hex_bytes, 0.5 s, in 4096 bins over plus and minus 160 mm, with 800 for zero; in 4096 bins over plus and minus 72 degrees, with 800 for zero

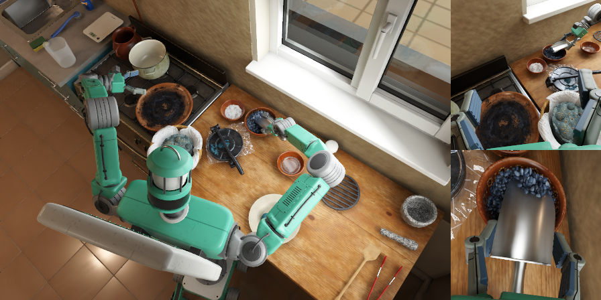R 54 1462 892, -28 79 55, 81 -12 58, 71. L -490 1162 967, 85 43 30, 39 -14 -91, 116. Base. Camera 1556, -10 88 47, 99 11 0

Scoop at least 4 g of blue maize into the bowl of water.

7F081F6CB7CCA45834789804808803800800800000800800800
